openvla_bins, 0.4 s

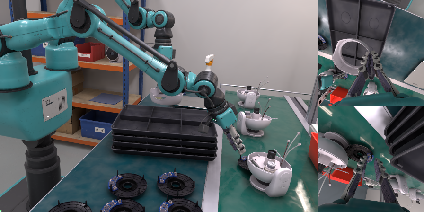R 264 136 887, 49 78 39, -29 -27 92, 22. L 10 -70 1041, -3 98 22, -32 -22 92, 1. Camera 477, 5 -94 -34

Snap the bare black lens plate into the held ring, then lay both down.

133 136 132 127 128 127 49 128 128 128 128 128 128 0
